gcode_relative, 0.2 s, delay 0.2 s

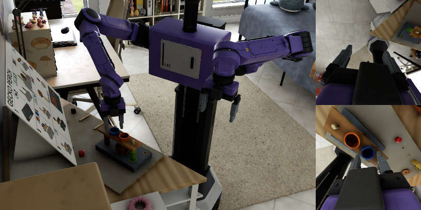R 525 -102 155, 0 1 -100, 71 -71 -1, 50. L 492 311 366, -3 0 -100, -1 -100 0, 94. Base. Camera 1389 581 1006, -72 -40 -56, -51 86 3

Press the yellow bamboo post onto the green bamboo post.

T1 G91 G1 X-16.9 Y-39.9 Z14.5 A-0.4 B0.1 C0.1 S39.8
